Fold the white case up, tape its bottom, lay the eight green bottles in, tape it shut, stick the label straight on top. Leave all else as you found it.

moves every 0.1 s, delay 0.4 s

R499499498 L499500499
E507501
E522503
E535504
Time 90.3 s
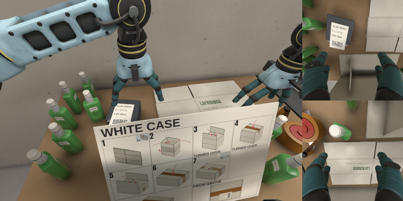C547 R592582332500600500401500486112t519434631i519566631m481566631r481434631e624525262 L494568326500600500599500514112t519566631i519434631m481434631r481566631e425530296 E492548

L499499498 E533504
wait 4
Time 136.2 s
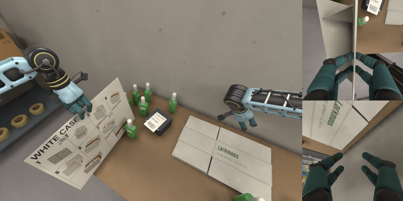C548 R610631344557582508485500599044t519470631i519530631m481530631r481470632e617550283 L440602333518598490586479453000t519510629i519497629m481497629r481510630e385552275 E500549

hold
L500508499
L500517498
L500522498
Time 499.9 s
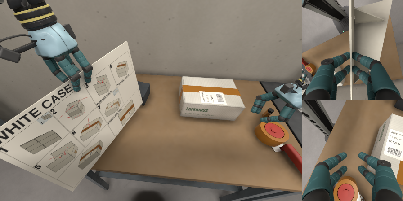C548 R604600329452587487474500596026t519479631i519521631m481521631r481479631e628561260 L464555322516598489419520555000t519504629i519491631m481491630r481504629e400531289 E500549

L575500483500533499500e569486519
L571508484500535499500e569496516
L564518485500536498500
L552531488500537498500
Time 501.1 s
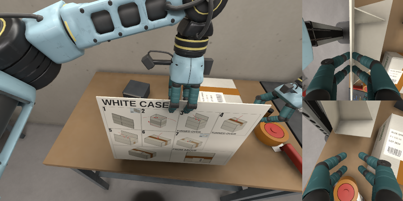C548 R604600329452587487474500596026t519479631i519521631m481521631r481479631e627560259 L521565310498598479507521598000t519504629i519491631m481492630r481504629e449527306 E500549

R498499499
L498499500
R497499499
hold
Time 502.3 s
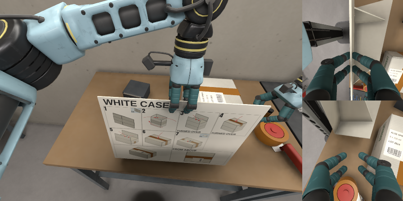C548 R604600329452587487474499596026t519479631i519521631m481521631r481479631e627561260 L521565311498598479507521598000t519504629i519492631m481492630r481504629e449527306 E500549

L499509515
L500506522501500499500
L500505524
L501506524
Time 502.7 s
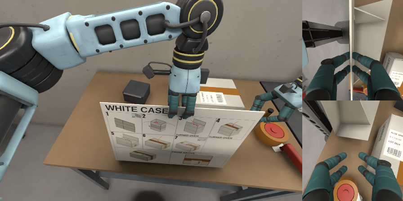C548 R604600329452587487474500596026t519479631i519521631m481521631r481479631e627561260 L521572311498598479507521598000t519504629i519492631m481492630r481504629e448531307 E500549

L501506523
L501507523
L501509522
L501510523
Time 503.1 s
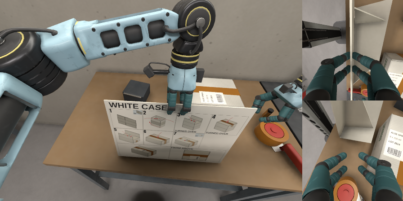C548 R604600329452587487474499596026t519479631i519521631m481521631r481479631e627561260 L522575318499598479507521598000t519504629i519492631m481492630r481504629e450533307 E500549

L500512522
L501513522
L500513519
R499499499 L500511513
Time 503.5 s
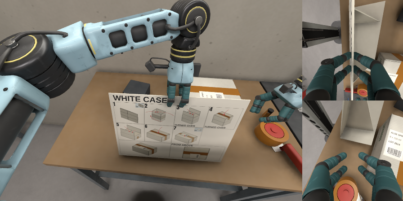C548 R604600329452587487474499596026t519479631i519521631m481521631r481479631e628561260 L522577327499598479507521598000t519505630i519492630m481492630r481505630e454534307 E500549

L500508505
Lt500482490i500530479m500528482r500473482
L499502498
hold
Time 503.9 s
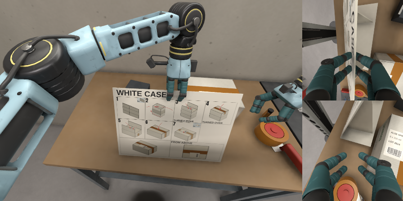C548 R604600329452587487474499596026t519479631i519521631m481521631r481479631e627561259 L523581335499598479507521598000t519506630i519493630m481493630r481506630e458536307 E500549

hold
L499498498500500500500
hold
hold
hold
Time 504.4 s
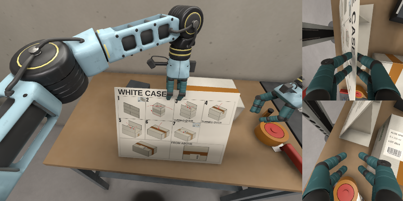C548 R604600329452587487474499596026t519479631i519521631m481521631r481479631e627561260 L523582336499598480507520598000t519506630i519493630m481493630r481506630e458537307 E500549

L498500499t500483491i500527483m500525485r500475484
Lt500492496i500513493m500512494r500488494
Lt500501500i500499500m500499500r500501500
Lt500502500i500497500m500497500r500502500
Lt500504500i500496500m500496500r500504500
L499499498t500514500i500487500m500486500r500514500
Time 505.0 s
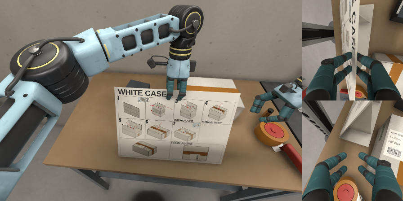C548 R604600329452587487474499596026t519479631i519521631m481521631r481479631e627561260 L523582336499598479507521598000t519506630i519493630m481493630r481506630e458537307 E500549

Lt500520500i500484501m500484501r500520500
Lt500518499r500520499
Lt500507500r500508500
Lt500499500r500501500
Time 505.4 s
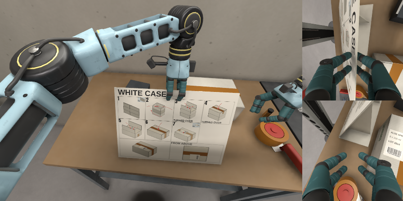C548 R604600329452587487474499596026t519479631i519521631m481521631r481479631e627561260 L523582336499598479507521598006t519511631i519489630m481489630r481511631e458537307 E500549

Lr500497500
hold
hold
hold
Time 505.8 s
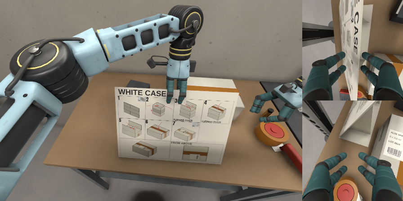C548 R604600329452587487474499596026t519479631i519521631m481521631r481479631e627561260 L523582336499598479507521598038t519529631i519475631m481475631r481529631e458536307 E500549

hold
hold
hold
L498499498
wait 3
R515483490t500492500i500508500m500508500r500492500 L499492500t500509500i500491500m500491500r500509500
R529469483t500480500i500520500m500520500r500480500 L499482502t500517500i500483500m500483500r500517500
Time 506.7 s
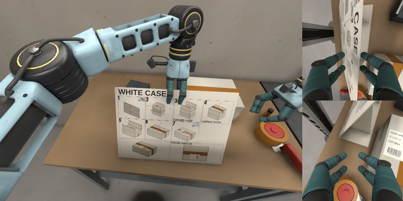C548 R604600329452587487474499596026t519479631i519521631m481521631r481479631e627561260 L523582336499598479507521598036t519526631i519474631m481474631r481526631e458536307 E500549

R537461479t500480500i500520500m500520500r500480500 L499466504
R534464480 L497455504
R528470483 L487453499t500503500r500504500
R523474487m500503500 L475457491e481473496
R518478489e501490500 L462458483e461465495
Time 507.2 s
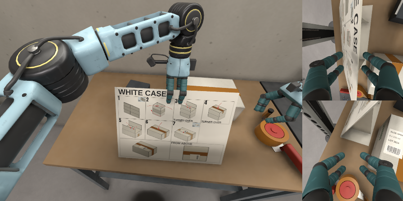C548 R610594326452587488474499596051t519466632i519533632m481533631r481467631e629557256 L523579337499598479507521598058t519538631i519464631m481464631r481537631e460534306 E500549

R515480490e501485499 L455457478e455459489
R513483490e501482498 L455458477e458463486
R512486491e500485499 L459461478e465468484
R510490493e500488499 L467468481e474477486
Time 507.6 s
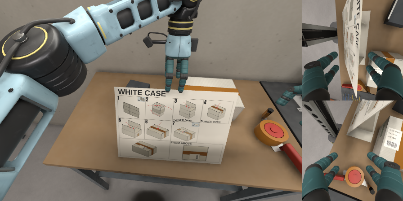C548 R620584321451587488474499597068t519458631i519542632m481542631r481458631e629553255 L518563336499598480507520598070t519543631i519458631m481458631r481543631e454525304 E500549

R506494496e500492500 L479479488
hold
R500499499
L498500499
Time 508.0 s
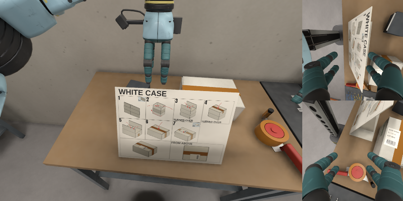C548 R625578319452587487474499596069t519458631i519542632m481543631r481458631e630548254 L504549329499598481507519598070t519543631i519457631m481458631r481543631e441513299 E500549

hold
hold
hold
R498498498
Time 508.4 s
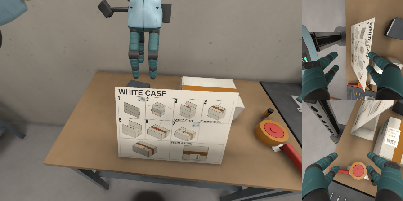C548 R626578318452587487474500596069t519458631i519542632m481543631r481458631e630547254 L501546328499598480507520598070t519543631i519457631m481458631r481543631e439512298 E500549

hold
hold
hold
hold
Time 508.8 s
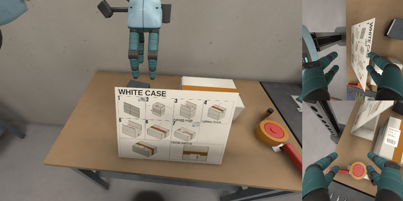C548 R626577318452587487474499596069t519458631i519542632m481543631r481458631e630547254 L500546327499598479507521598070t519543631i519457631m481458631r481543631e439512298 E500549

hold
hold
hold
hold
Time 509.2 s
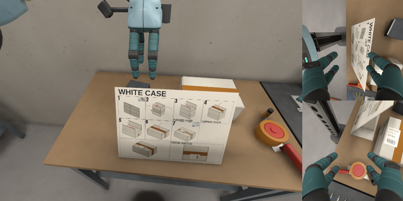C548 R626577318452587487474499596069t519458631i519542632m481543631r481458631e630547253 L500546327499598479507521598070t519543631i519457631m481458631r481543631e439512298 E500549

hold
hold
hold
hold
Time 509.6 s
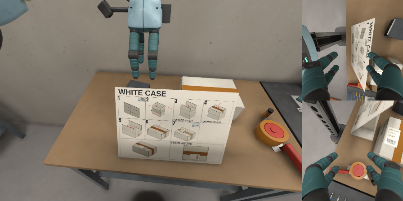C548 R626577318452587487474499596069t519458631i519542632m481543631r481458631e630547253 L500546327499598479507521598070t519543631i519457631m481458631r481543631e439512298 E500549

done
